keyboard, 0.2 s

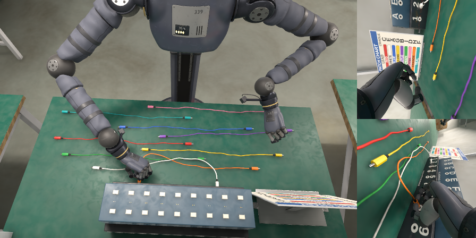R -141 926 233, -3 81 -59, 100 0 -5, 2, tips 18 35 106, 20 58 108, 6 45 62, -10 44 56, -22 42 51. L 432 850 399, 66 72 -20, 29 0 96, 9, tips 18 -30 106, 18 -65 108, 6 -43 74, -10 -40 66, -22 -39 60. Base. Camera 1760, 2 87 49, 100 -2 0

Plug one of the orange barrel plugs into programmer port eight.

R> r1 s3 x2
